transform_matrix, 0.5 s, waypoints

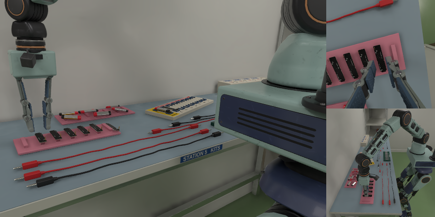R 495 386 62, -1 0 -100, 0 100 0, 25. Base. Camera -188 500 284, 77 -58 -27, -60 -80 4
matrix: -1.000 0.001 -0.006 0.495 0.001 1.000 0.002 0.386 0.006 0.002 -1.000 0.062; gripper: 0.025
base: 0.000 0.000 0.000

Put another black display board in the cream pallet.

matrix: -1.000 0.000 -0.005 0.495 0.000 1.000 0.003 0.387 0.005 0.003 -1.000 0.036
